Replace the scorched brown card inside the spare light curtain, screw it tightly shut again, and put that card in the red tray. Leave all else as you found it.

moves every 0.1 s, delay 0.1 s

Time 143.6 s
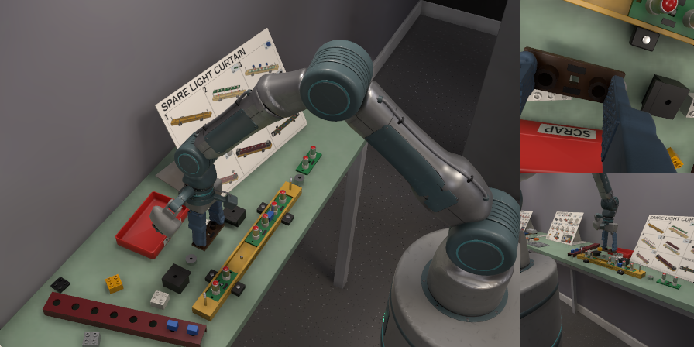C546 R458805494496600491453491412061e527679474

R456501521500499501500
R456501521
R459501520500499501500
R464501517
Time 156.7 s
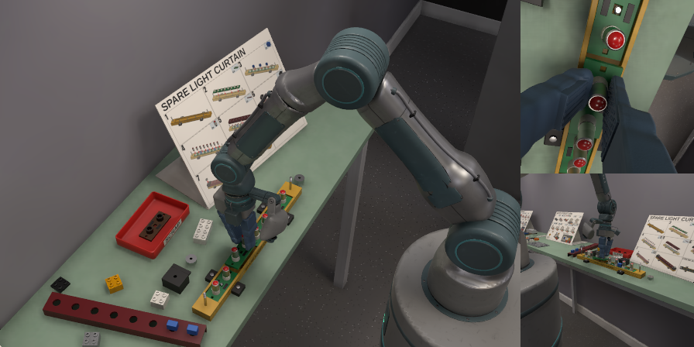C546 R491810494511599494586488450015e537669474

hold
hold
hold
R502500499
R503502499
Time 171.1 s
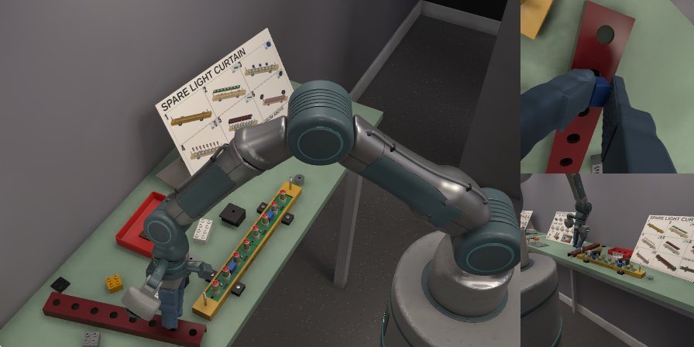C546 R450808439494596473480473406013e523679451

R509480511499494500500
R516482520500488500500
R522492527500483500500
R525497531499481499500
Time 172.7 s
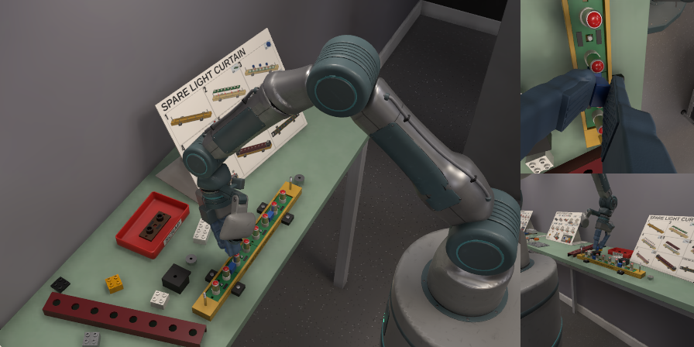C546 R483801483520596478565470430013e534671473

R524499532500481499500
R520503526501484499500
R514507518501489499500
R507506508501494500500
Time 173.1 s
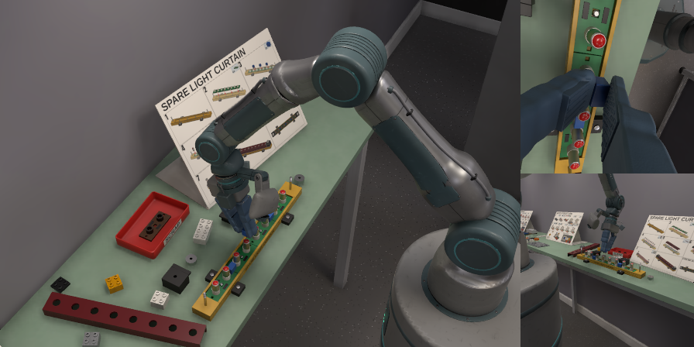C546 R493802496525595483581470450013e536671478

R503502502
hold
hold
hold
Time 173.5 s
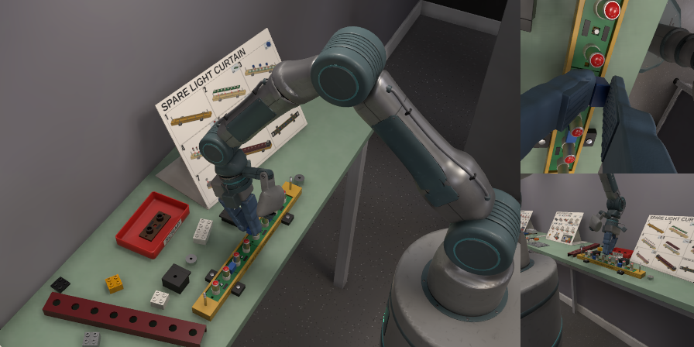C546 R494804499526595485583470454013e536672479

hold
R500499499
hold
hold
R501499499
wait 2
R501505499
R501511499
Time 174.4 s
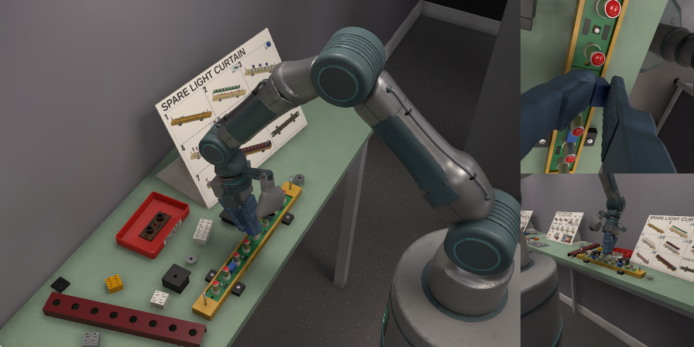C546 R494804498526595485583470454013e536672479

R501517500
R500518500
R501516500
R501510499
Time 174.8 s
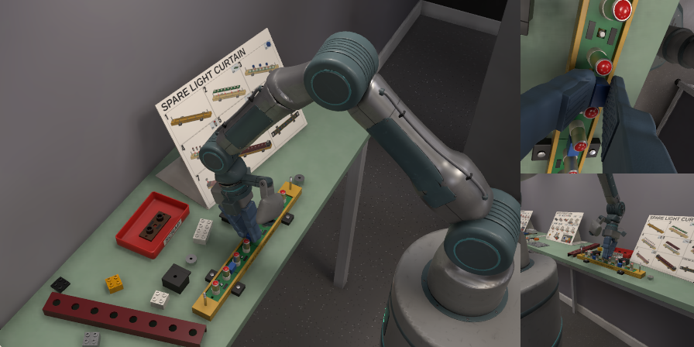C546 R494811498526595485583470454013e532676480

R501507499
R501506500
R501504500
hold
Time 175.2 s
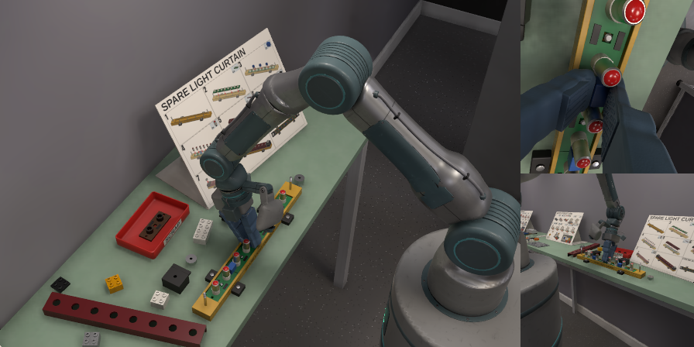C546 R494815498526595485583470454013e531678481

hold
hold
R501499499500500500510
R501499499500500500508
hold
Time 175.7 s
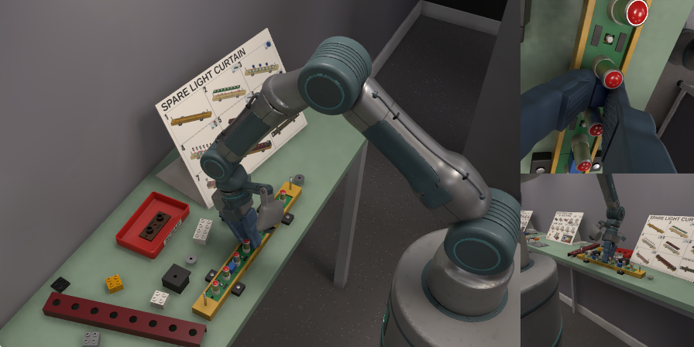C546 R494815498526595485583470454013e531678481

hold
R499498500
R499490500
R500479500
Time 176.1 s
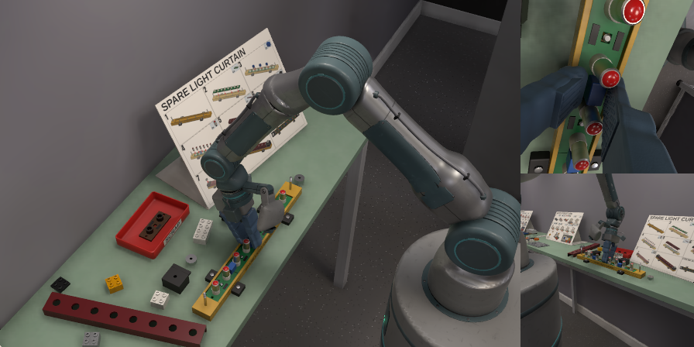C546 R495815498526595485583470454020e531678481

R502463499
R502452499
R499445498
R495448494500501500539
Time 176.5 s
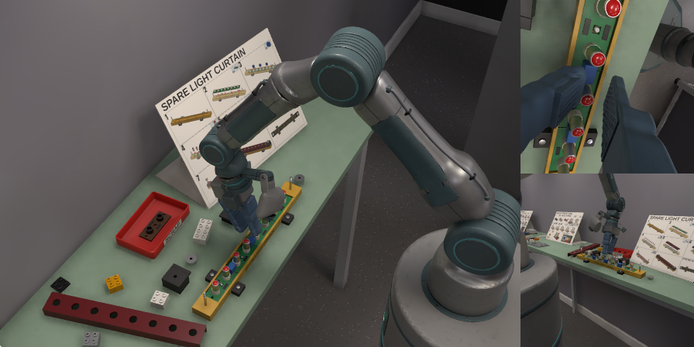C546 R494801498526595485583470454021e538670478

R484467486501507501500
R474489478502515502500
R466506473502519503500
R463511471502519503500
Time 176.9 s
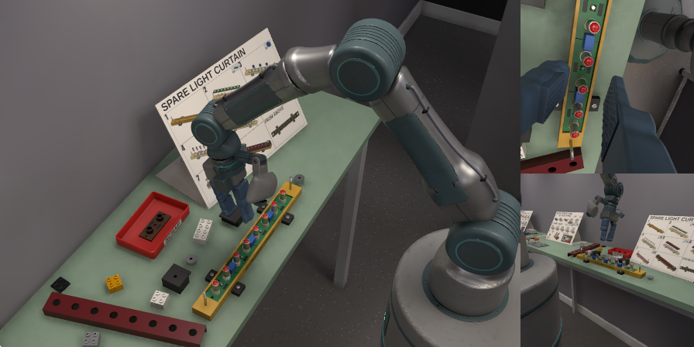C546 R488787493523596485579473445048e542665473

R462513469503519504500
R462513469503520504500
R462513470503520504500
R462513470504520504500
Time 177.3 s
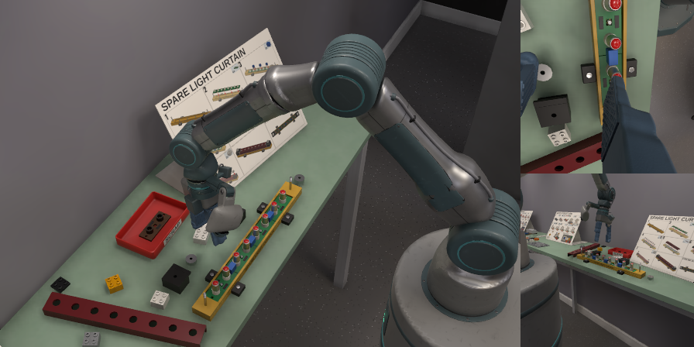C546 R470793479513598484558479422060e533671467

R462513470504519504500
R462513470504519503500
R462513471504519503500
R462513471504520503500
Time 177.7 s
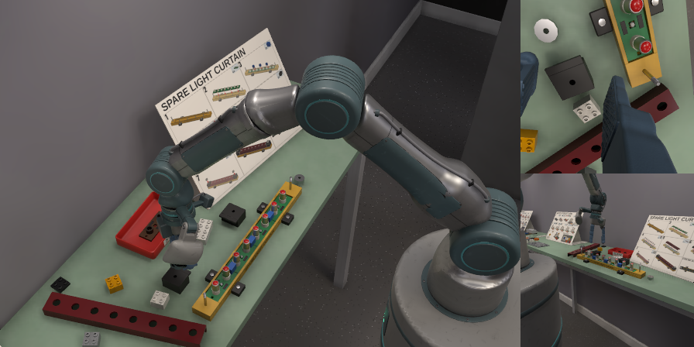C546 R454799467506599487535486407060e525678460

R463513471504520503500
R463513471504519502500
R463513471505519502500
R463513472505519501500
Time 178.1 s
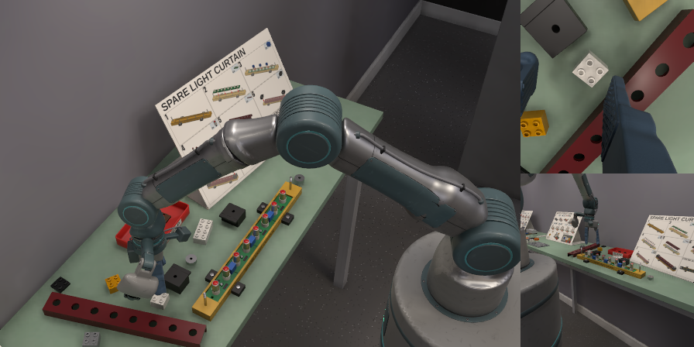C546 R438805455502600493508492401060e516689452

R465512473504518501500
R468511475504517501500
R476508481503513501500
R485504488502509501500
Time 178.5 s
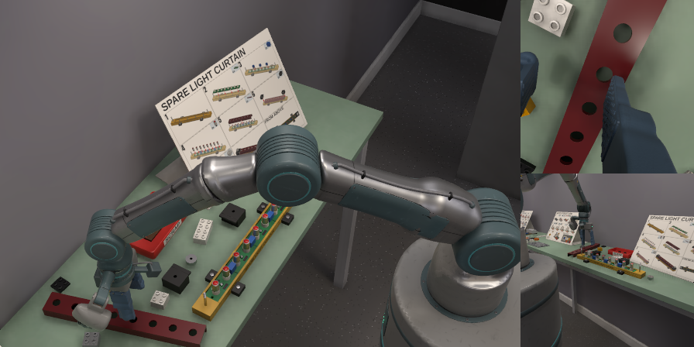C546 R426810445501600498485498401060e510700446

R493501495
hold
hold
hold
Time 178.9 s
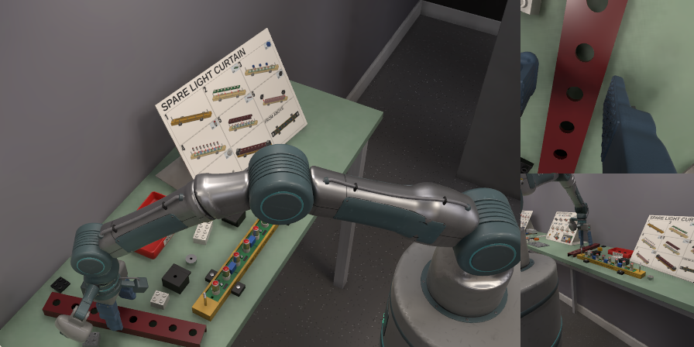C546 R421812441500600500477500403060e508706443

hold
R502498501
hold
R502497501
R502498501
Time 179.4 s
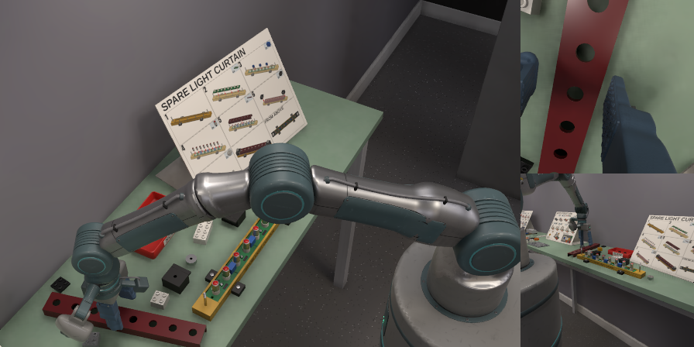C546 R421812441500600500477500403060e508705443

hold
hold
R503505501
R503512501
R503517501
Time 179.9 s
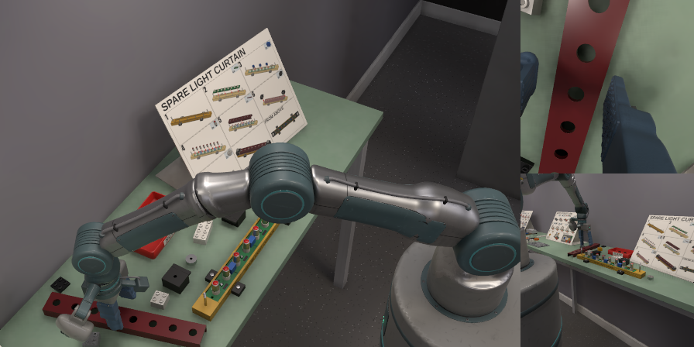C546 R422813441500600500477500403060e508706443

R501515501
R502512502
R502506503
R503502503
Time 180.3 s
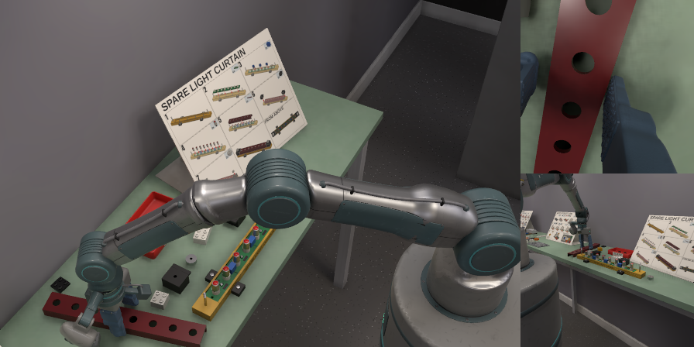C546 R422820442500600500477500403060e506709444

hold
hold
R501499500500500500460
R501499500500500500460
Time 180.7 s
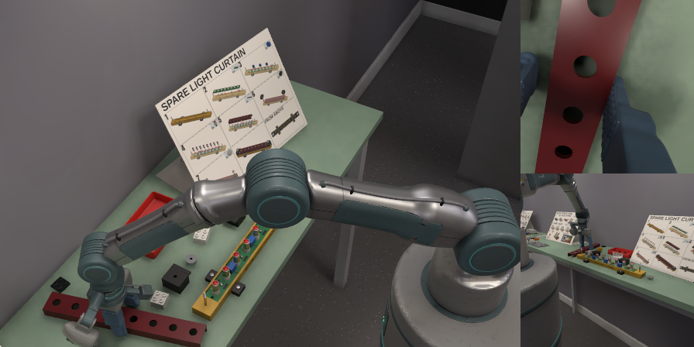C546 R422820442500600500477500403060e506709444

R501499500500500500460
R502498500500500501460
R502498500500500501490
R501498500500500500490
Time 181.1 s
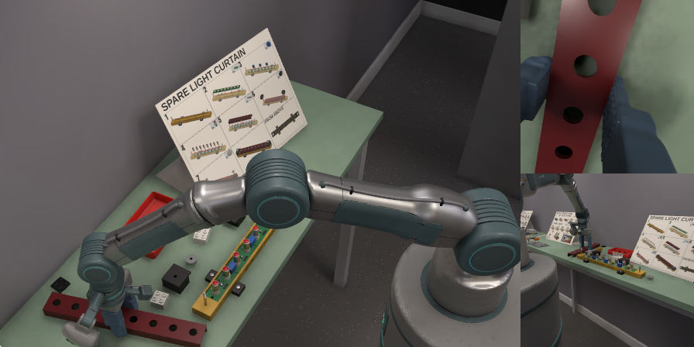C546 R422820442500600500477500403047e506709444

R501497501500500500490
R501491501
R502483501
R502480500
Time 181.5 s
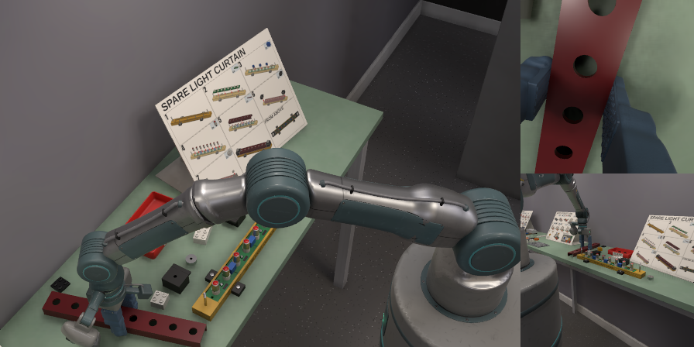C546 R422819442500600500477500403047e507709444

R502482500
R502489500
hold
hold
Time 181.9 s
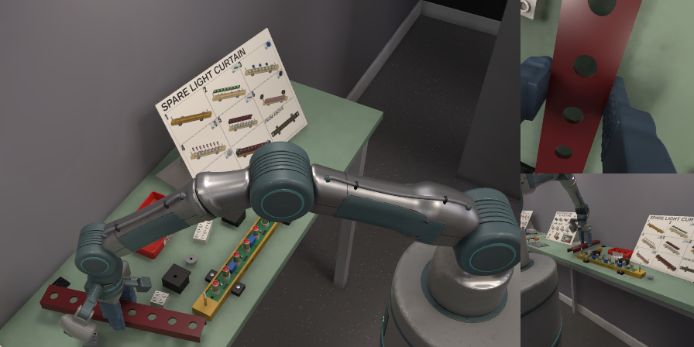C546 R422813442500600500477500403047e508705444

hold
R501483501
R503469502500499500500
R512463508500495500500
R523470515500490500500
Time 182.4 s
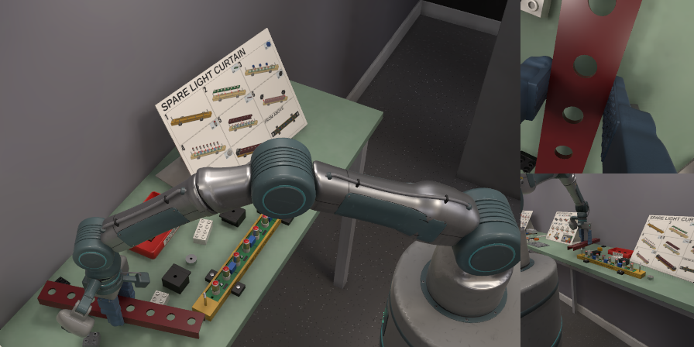C546 R422806443500600500478500402047e511698444

R532481523500485500500
R538491527500482500500
R542497529500481499500
R542497529501481499500
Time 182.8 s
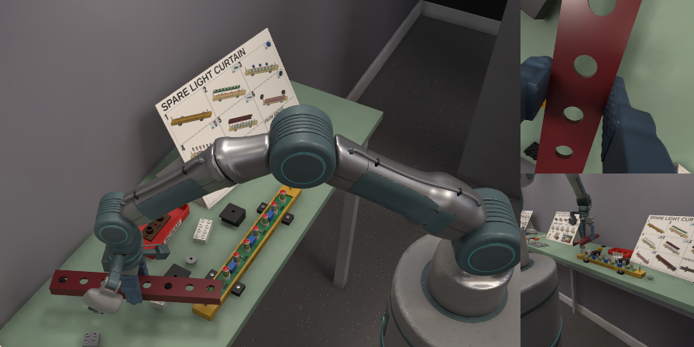C546 R436800452499600500501500400047e520683450

R542497529501481499500
R541497529500481499500
R541497529500481499500
R541497529500481499500
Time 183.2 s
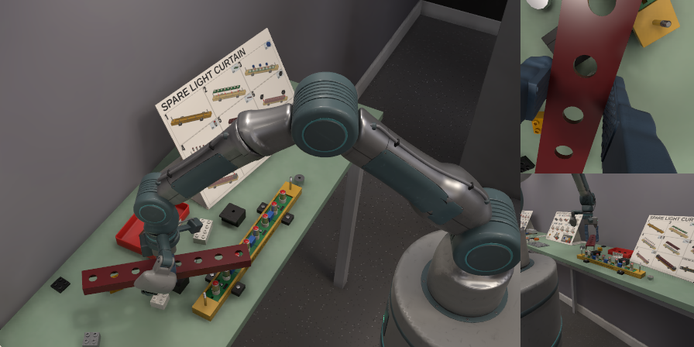C546 R452799464499600500529500404047e529673456

R542497528501481499500
R542497528501481499500
R541497529501481499500
R541497529500481499500
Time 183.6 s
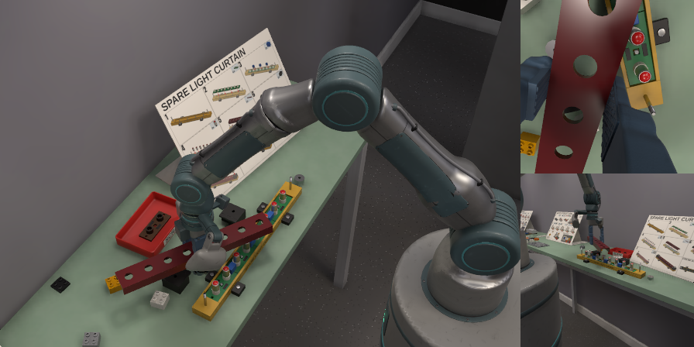C546 R469798476499600500554500416047e537665462

R541497529500481499500
R541497528500480499500
R540498528501480500500
R539501527501482500500
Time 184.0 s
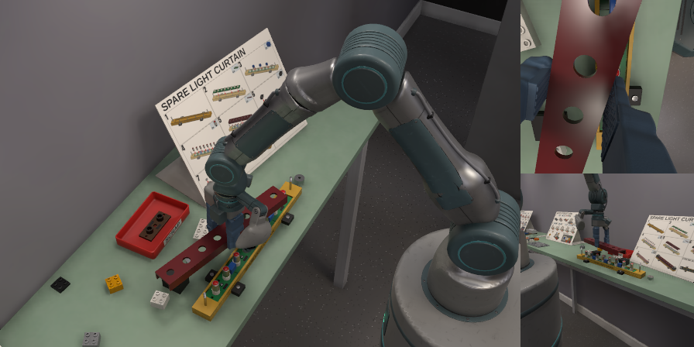C546 R483798487500600500574500432047e544661466

R532512522501486499500
R522524515500490499500
R511530507
R504525502501498500500
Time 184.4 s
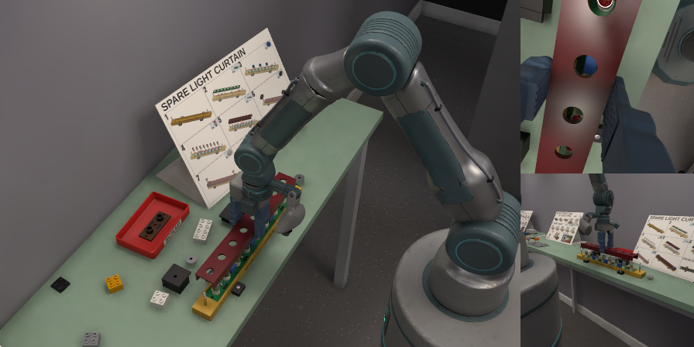C546 R497805497500600500587500451047e545662474

R501513499
R501503499
hold
hold
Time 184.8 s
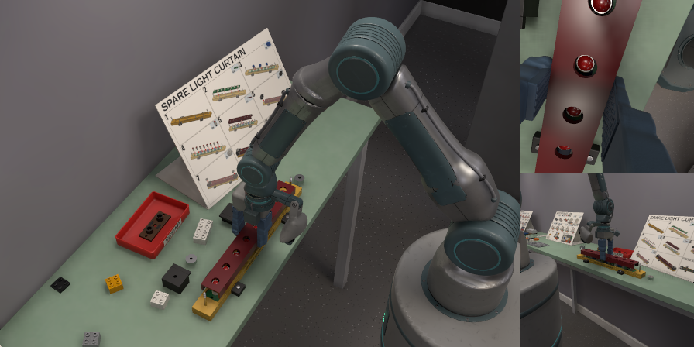C546 R497811497500600501587500451047e543664474

hold
hold
R500499499
hold
R500499499
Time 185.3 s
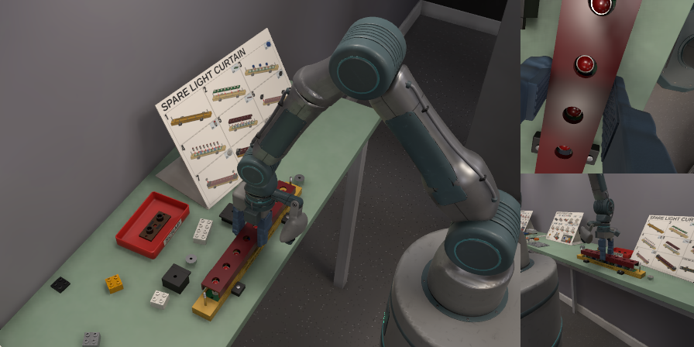C546 R497811497500600501587500451047e543664474

hold
hold
R501501500
R501505500
R501508500
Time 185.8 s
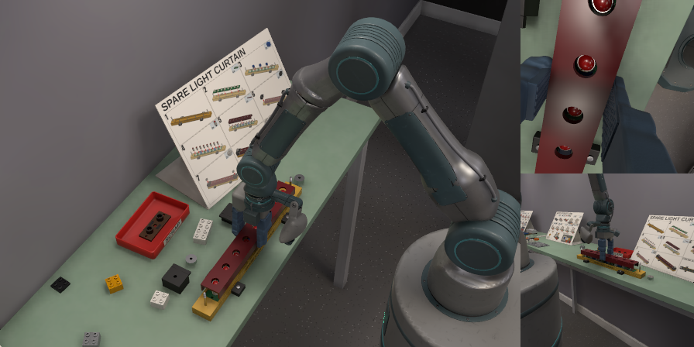C546 R497811497500600501587500451047e542665475

R501508499
R501504499
hold
hold
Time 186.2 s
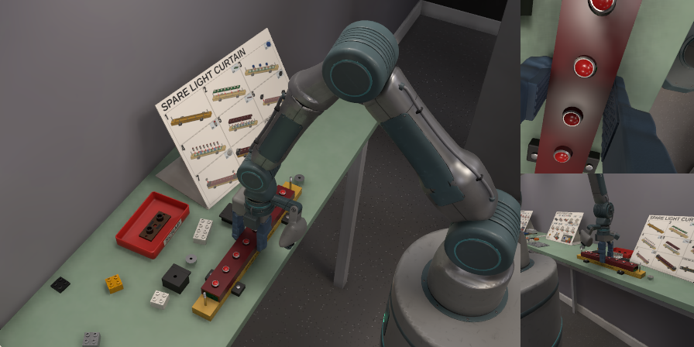C546 R497814497500600500587500451047e541667475

R501499500
R501499500500500500513
hold
hold
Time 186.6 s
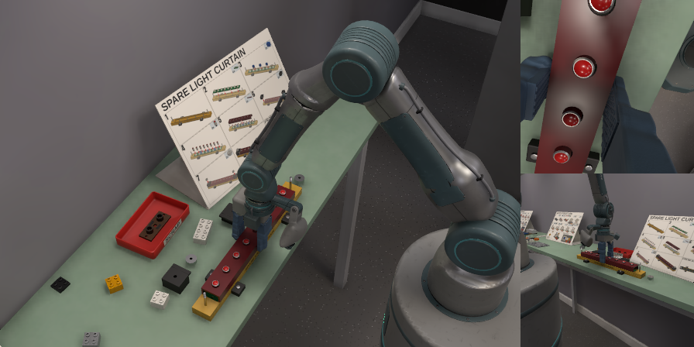C546 R497814497500600500587500451055e541667476

hold
R501498500
R502493499
R503485499
R500475504
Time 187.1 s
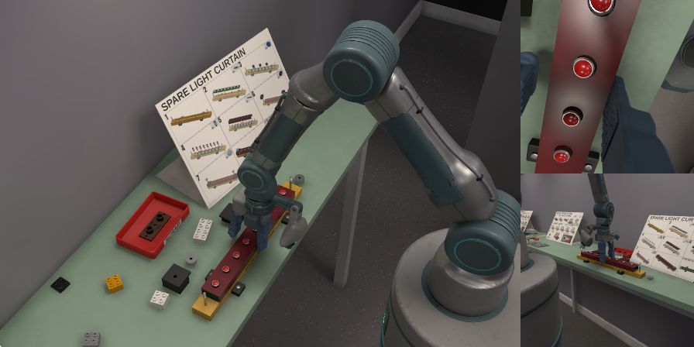C546 R497814497500600500587500451060e541666475

R496471513
R488481528500501500500
R482495539
R480504544
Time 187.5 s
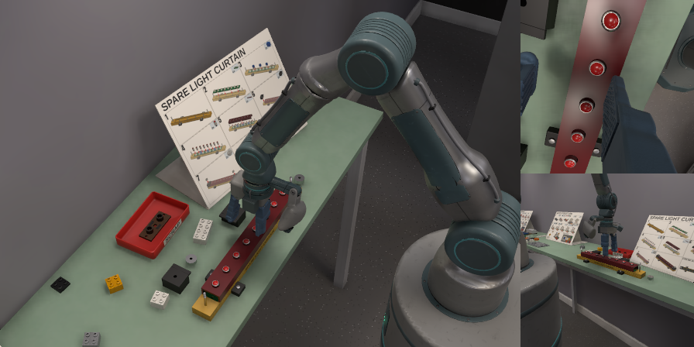C546 R494804504500600500587501451060e545664478

R482505541
R488509528
R494514514
R498511504
